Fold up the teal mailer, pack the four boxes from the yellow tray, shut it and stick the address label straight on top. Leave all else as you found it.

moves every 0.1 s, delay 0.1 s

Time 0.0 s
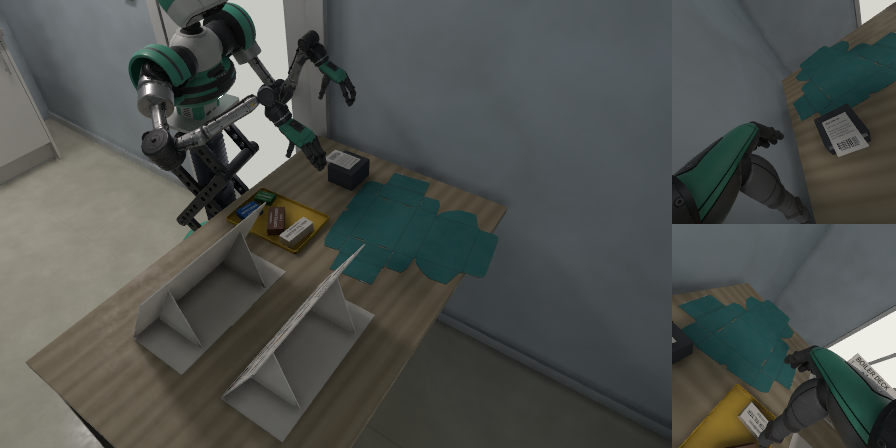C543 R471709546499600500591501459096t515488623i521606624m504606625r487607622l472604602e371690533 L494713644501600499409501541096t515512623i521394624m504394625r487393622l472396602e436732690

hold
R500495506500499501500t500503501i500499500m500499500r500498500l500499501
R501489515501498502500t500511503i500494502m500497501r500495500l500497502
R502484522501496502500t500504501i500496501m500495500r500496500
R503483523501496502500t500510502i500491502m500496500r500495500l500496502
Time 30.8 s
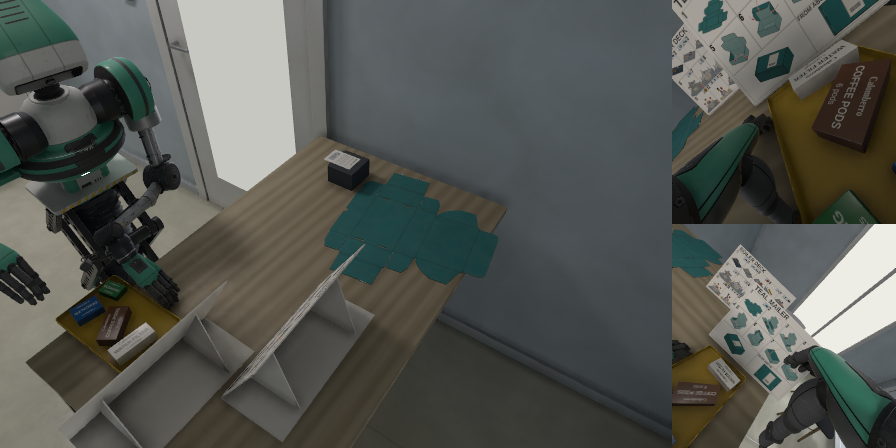C543 R324697416508600497590492458096t515488623i521604625m504607625r487607622l473602604e217659449 L354775465501600499416501555096t516536606i522371606m504369608r487369605l469375583e350739563

L492500487e511491484
L491500487t500500501i500499500m502502501e510490483
L491501487i500499501e508491484
L495501491e504494489
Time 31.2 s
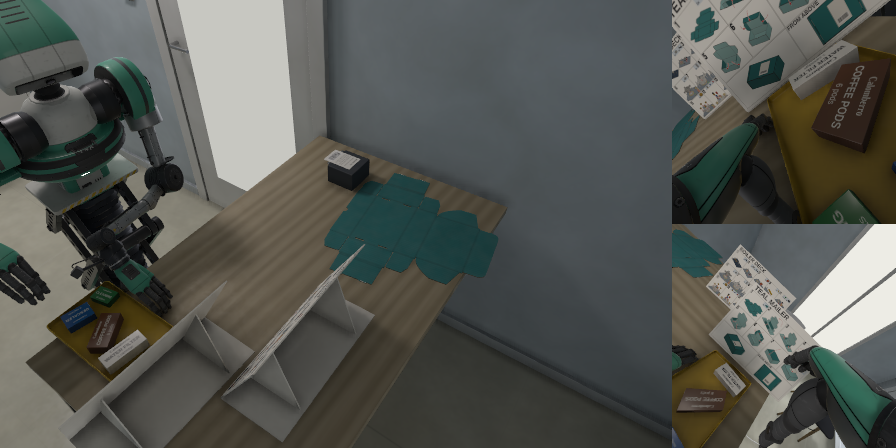C543 R324697416508600497590491458096t515488623i521604625m504607625r487607622l473602604e217659449 L351775461500600499417501555096t515536606i521370606m504369608r487369605l469375583e354735557

Lm501502501e502498496
Li500501500
hold
L500499501t501500499
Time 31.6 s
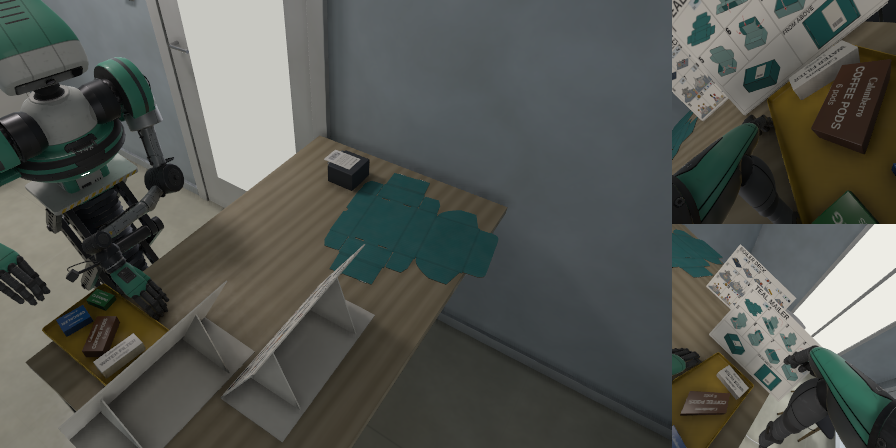C543 R324697416508600497590491458096t515488623i521604625m504607625r487607622l473602604e217659449 L350775459500600499417501555096t515536607i521370607m505370608r487369605l469375583e354735556

L503492505501500500500e509498502
L507483510m500502501e518496504
L511469514m499499500e521495506
L513459518t499500501e519496508
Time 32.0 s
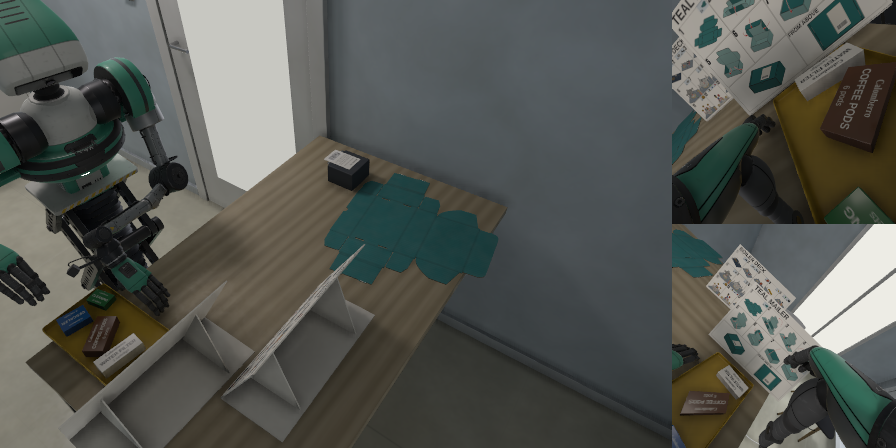C543 R324697416508600497590491458096t515488623i521604625m504607625r487607622l473602604e217659449 L352769463500600500417500555096t516536605i521370607m505371609r487369605l469375583e360733557

L516453520m499498499
L521453521
L528457522
L535462524
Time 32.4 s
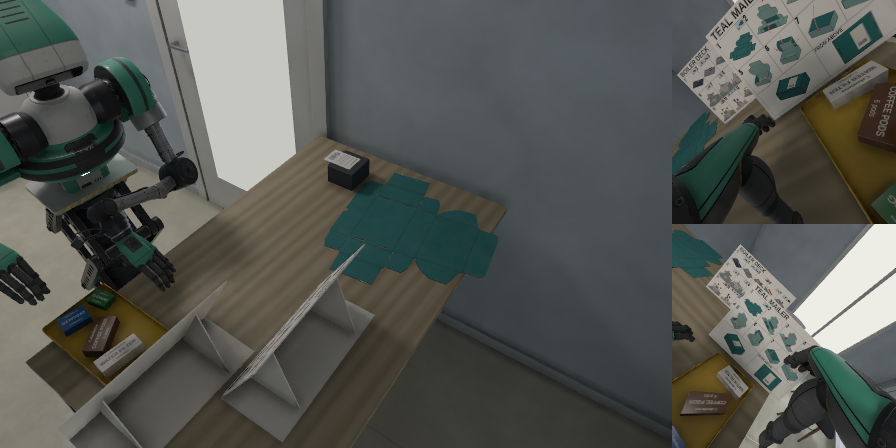C543 R324697416508600497590491458096t515488623i521604625m504607625r487607622l473602604e217659449 L360750471500600499417501555096t515536607i521370607m504369608r487369605l469375583e367732561

L540468525501501500500
L543472525e525492519
L544473525e525491520
L543473525e522490520
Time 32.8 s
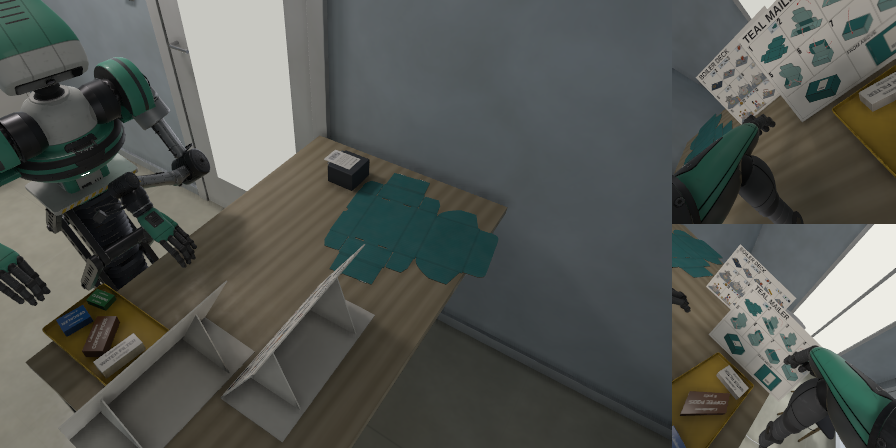C543 R324697416508600497590491458096t515488623i521604625m504607625r487607622l473602604e217659449 L378738481500600500417500556096t515536607i521370607m504369608r487369605l469375583e377729569

L543474525e520490520
L543474525500501500500
L544474525
L543473525
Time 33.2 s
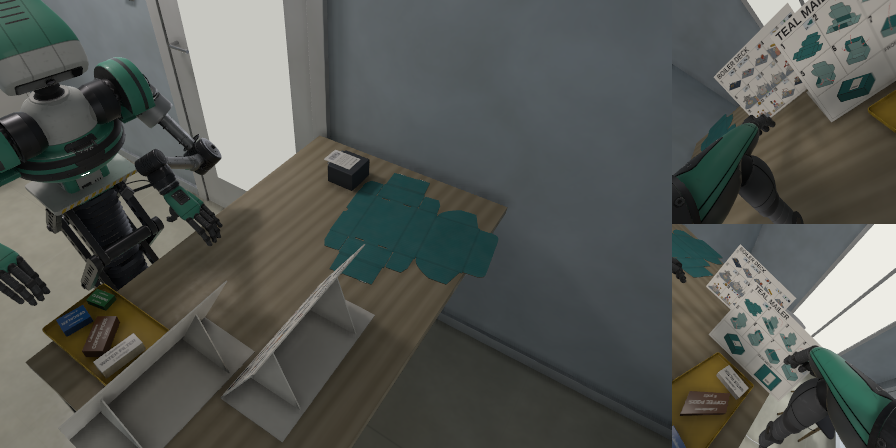C543 R324697416508600497590491458096t515488623i521604625m504607625r487607622l473602604e217659449 L398726492500600500418500557096t515536607i521370607m504369608r487369605l469375583e385725577

L543473525
L543474525
L543474525
L544474525500500500500
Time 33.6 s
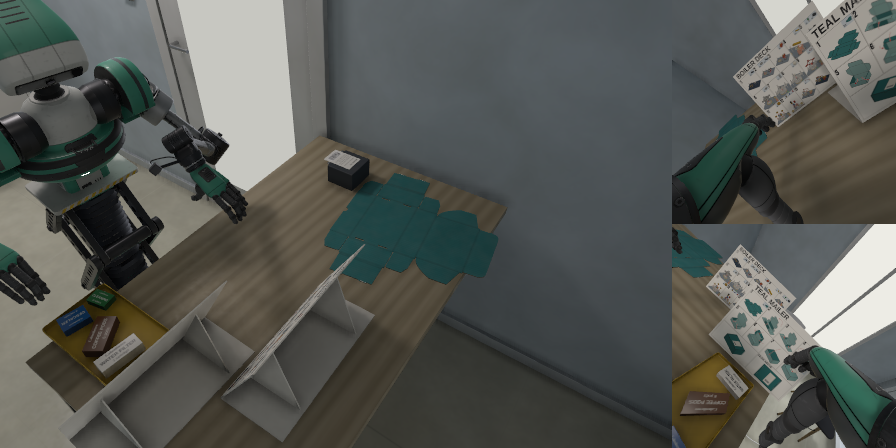C543 R324697416508600497590491458096t515488623i521604625m504607625r487607622l473602604e217659449 L413717501500600500418500557096t515536607i521370607m504369608r487369605l469375583e391720583

L544473525
L540475524500501500500
L525484515
L510494506
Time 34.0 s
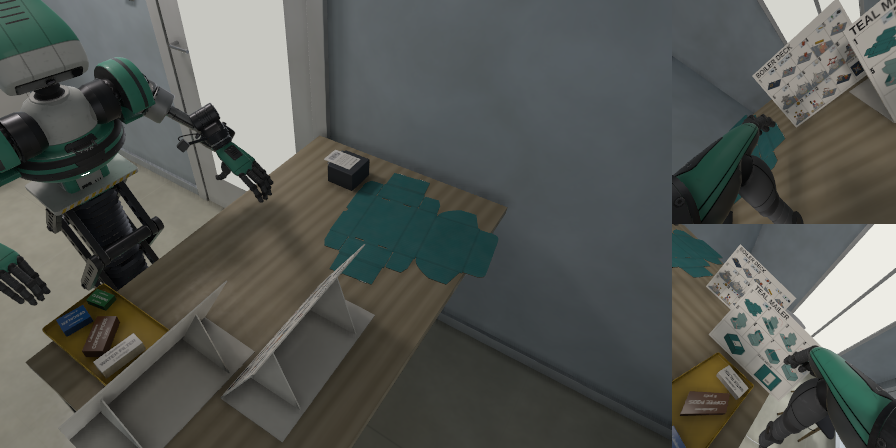C543 R324697416508600497590491458096t515488623i521604625m504607625r487607622l473602604e217659449 L429707510499600500419500558096t515536607i521370607m504369608r487369605l469375583e396714587

hold
hold
hold
hold
